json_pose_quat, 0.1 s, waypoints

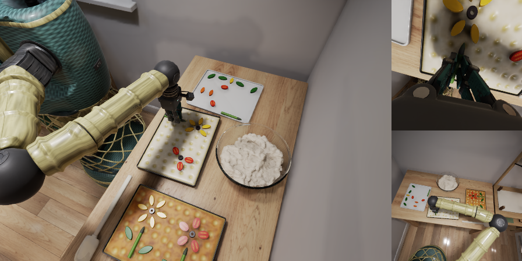R 601 -170 65, 0 1 -100, -13 -99 -1, 11. Camera 836 -698 802, -15 54 -83, 98 22 -4
{"arm": {"position": [0.601, -0.170, 0.065], "rotation": [0.003, -0.998, 0.063, -0.001], "gripper": 0.011}}

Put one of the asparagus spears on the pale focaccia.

{"arm": {"position": [0.601, -0.170, 0.051], "rotation": [0.002, -0.998, 0.068, -0.001], "gripper": 0.009}}
